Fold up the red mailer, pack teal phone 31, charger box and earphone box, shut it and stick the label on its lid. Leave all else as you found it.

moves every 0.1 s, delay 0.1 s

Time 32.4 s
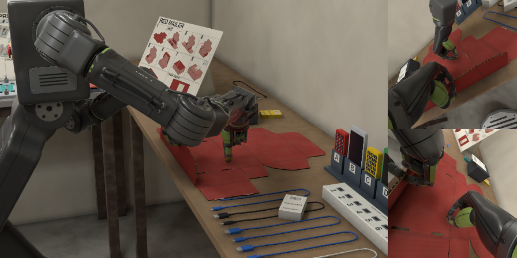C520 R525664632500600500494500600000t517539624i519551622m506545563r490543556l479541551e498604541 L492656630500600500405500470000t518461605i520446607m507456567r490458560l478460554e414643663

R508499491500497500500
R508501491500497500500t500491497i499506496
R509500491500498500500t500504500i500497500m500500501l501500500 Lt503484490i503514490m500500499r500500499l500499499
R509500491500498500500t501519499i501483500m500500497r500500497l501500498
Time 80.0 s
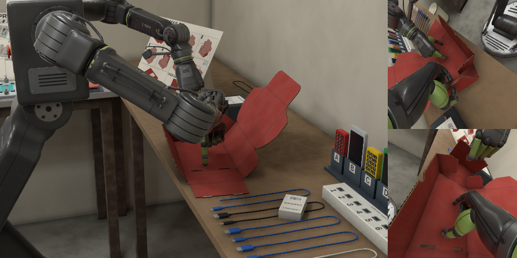C520 R509664637500600501505499600050t515502624i514590626m506544573r490540564l478539559e498602539 L498643684518592534481469593007t517469606i518437608m507457573r490459564l479461559e431576736

L500499500t500503500i499497500r500501501
L500494499
L500486497499500500500t499505500i499495499
L501476494498500500500r500500501
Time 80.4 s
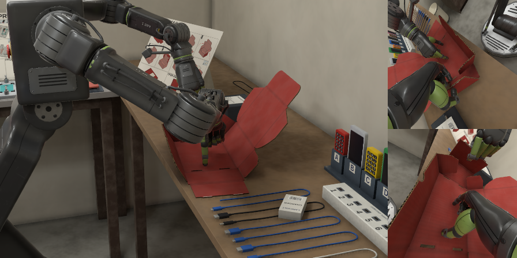C520 R509664637500600501504499600050t515502624i514590626m506544573r490540564l478539559e498602539 L498641683518592534481470593011t517472606i517434608m507457574r490460565l478461560e431576736

L501471493497500500500
L501479495t500501500i500499500
L500492498
hold
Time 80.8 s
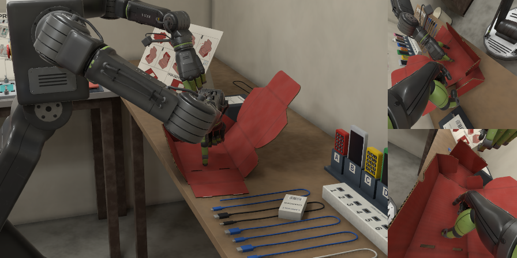C520 R509664637500600501505499600050t515502624i514590626m506544573r490540564l478539559e498602539 L498632681518593531481472594016t517475606i517431607m507457574r490460566l478461560e431573737

hold
R497505495 L500505494499500500500t499506500i499494500
R498494495 L499510488498499501500t498514507i498484510
R498476497i501502500r500500501 L498513483497498502500t499518515i498476518
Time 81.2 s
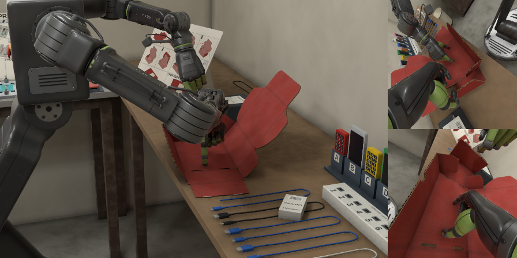C520 R509664636500600500505500600053t515501625i514593626m506544573r490540564l478539559e498602539 L498634680518594530481473595021t516478607i517428608m507457574r490460566l478461560e432573737

R500460497501500499500t500503499i500496499m500500501r500500502l501500501 L496512480496497501500t501519516i499481515
R505469491504498494500t501508495i500490490 L495510478495497501500t500512510
R511487483507496489500t500512487i500489487e495490476 L496509478495497502500t500507504e510505494
R517499477508496487500t500511494i500494499 L499508481495497503500t500502501
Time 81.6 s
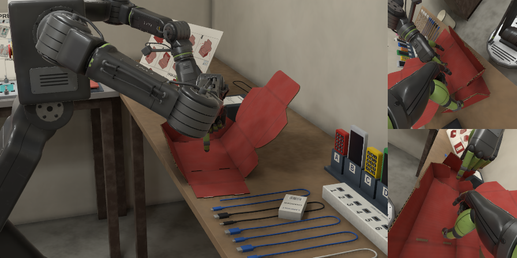C520 R511653634506600504503496600042t516507622i515584620m506544574r490540566l479539560e499598535 L497639671514596525478479595054t515500624i515405626m507457574r490460566l478461560e434576735

R520503473509496487500t501516497i502487499m500500498r500500498l500500498 L502507484495497502500t501501500
R521505471509496486500t500500495i501499495m500500501r499500500l499500500 L503507487495497502500
R521506470509496486500t500506497i501493496m500500499r500500499l500500499 L505508489495497502500
R521507470509495487500t501515495i502486496m500500497r500500497l500501498 L508512491495496502500
